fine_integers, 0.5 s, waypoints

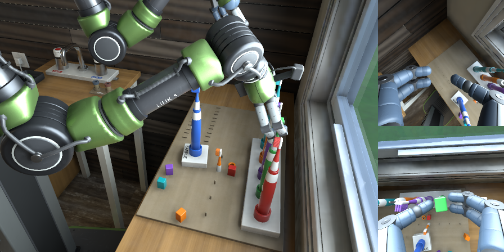R 616 -37 251, 49 -9 -87, -17 -99 0, 25, tips 0 -21 130, 12 21 131, -12 21 131. L 528 303 348, 27 35 -90, 57 -81 -15, 33, tips 0 25 129, 12 -25 130, -12 -25 131. Base. Camera 446 -545 623, -4 80 -60, 100 5 1
61621,-3682,25134,29817,-2506,7865,2537,0,-2148,12997,1152,2055,13086,-1152,2144,13080,52771,30320,34839,-27053,-8048,-5383,3287,0,2526,12905,1152,-2481,13044,-1151,-2461,13070,0,0,0

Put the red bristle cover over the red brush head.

60052,-2798,28265,29871,-2642,7572,2620,0,-2213,12991,1152,2052,13085,-1152,2178,13076,52760,30313,34848,-27056,-8050,-5387,3320,0,2490,12861,1151,-2527,13062,-1152,-2489,13091,7,-1,-1
